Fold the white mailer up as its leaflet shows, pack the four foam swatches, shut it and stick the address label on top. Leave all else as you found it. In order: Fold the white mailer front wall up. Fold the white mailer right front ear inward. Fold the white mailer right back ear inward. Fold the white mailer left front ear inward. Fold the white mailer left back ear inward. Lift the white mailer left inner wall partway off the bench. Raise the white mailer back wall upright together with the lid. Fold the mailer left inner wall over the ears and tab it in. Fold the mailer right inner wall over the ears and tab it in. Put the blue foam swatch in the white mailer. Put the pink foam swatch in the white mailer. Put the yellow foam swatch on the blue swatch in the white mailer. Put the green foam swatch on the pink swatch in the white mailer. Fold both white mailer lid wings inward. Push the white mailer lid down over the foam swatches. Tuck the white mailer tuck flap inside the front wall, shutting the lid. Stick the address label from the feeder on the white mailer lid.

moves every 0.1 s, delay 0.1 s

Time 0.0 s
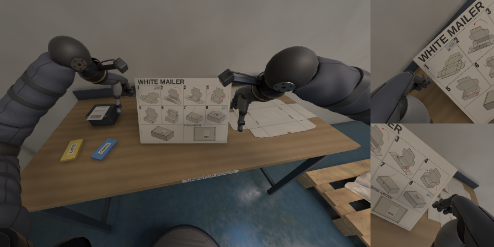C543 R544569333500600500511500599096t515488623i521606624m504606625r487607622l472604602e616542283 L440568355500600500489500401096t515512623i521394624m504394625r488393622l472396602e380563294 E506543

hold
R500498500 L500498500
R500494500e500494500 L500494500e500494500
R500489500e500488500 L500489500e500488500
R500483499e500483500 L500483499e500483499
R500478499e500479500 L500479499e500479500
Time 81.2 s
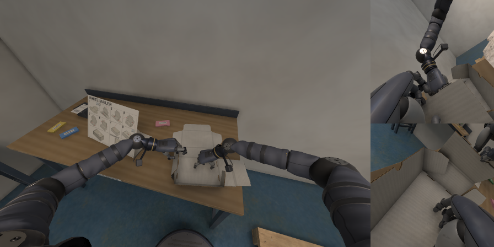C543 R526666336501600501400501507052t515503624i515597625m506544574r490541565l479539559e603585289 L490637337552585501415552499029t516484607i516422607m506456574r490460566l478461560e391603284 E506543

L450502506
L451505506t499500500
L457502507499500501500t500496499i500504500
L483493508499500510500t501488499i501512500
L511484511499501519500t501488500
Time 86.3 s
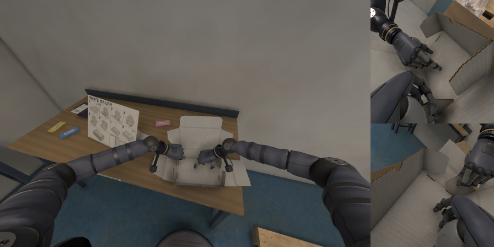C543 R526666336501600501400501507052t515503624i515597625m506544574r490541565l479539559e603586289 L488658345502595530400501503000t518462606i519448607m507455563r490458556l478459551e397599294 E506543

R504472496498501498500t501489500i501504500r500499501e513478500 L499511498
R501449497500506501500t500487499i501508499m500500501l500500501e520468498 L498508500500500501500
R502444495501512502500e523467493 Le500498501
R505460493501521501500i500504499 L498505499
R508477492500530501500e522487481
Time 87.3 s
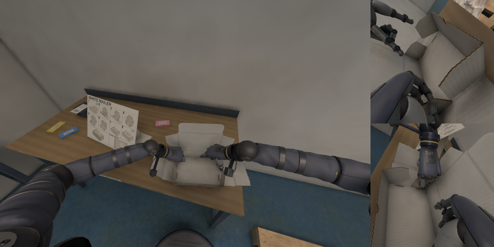C543 R532640327498600503431496573071t515488623i515605624m506544574r490540566l478539560e621578272 L488660342502595532400501504000t518462606i519448607m507455563r490458556l478459551e396599292 E506543

R507499492503535501500
R506502492505534501500
R505504491505534501500e486528499
R504506490506535501500e480530503
R504508490506535500500e474533505
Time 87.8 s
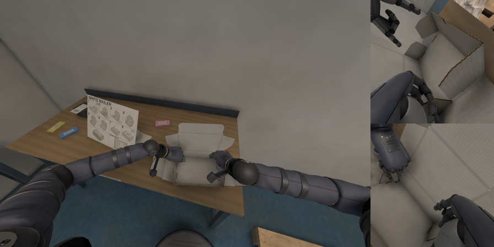C543 R536640322499599512488488599067t515491624i515603625m506544574r490540566l478539560e616592269 L488660342502595532400501504000t518462606i519448607m507455563r490458556l478459551e396599292 E506543

R503510490506534499500e469535506
R502509490506531499500
R501506494503520499500
R500504498
hold
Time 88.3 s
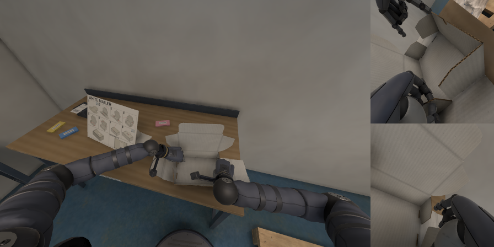C543 R538643318507598520537479591067t515491624i515603625m506544575r490540566l478539560e604605270 L488660342502595532400501504000t518462606i519448607m507455563r490458556l478459551e396599292 E506543

hold
R499501501500500500500
hold
Rt500499500i500502500
Rt501492497i501509496m499504512r499500506l501500501
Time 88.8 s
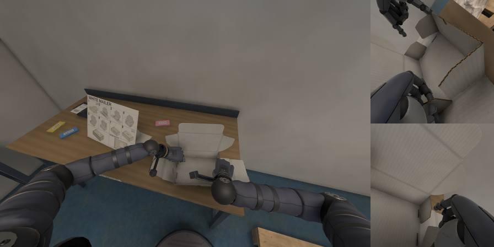C543 R537643318507598519537479591067t515491624i515603625m506544575r490540566l478539560e604605270 L488660342502595532400501504000t518462606i519448607m507455563r490458556l478459551e396599292 E506543

Rt499484492i503518490m498527534r498509528l500500516
Rt500479488i505523485m498564538r495544547l497520540
Rt499481486i505518486m499578519r497575536l492562538
Rt501487490i503511491m500556501r498575511l488582507
Rt500494494i501505496m500525494r502545493l493560488
